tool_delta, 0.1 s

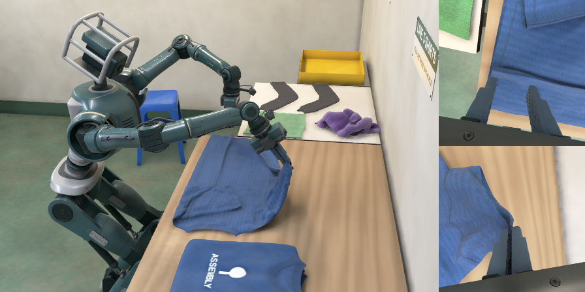R 194 848 1542, 58 81 -10, 79 -59 -16, 3. L 31 940 2048, 0 100 -1, -19 -1 -98, 40. Base. Camera 1836, -1 46 89, 100 2 0

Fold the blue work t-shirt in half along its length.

R499489484503500500498 B500500500
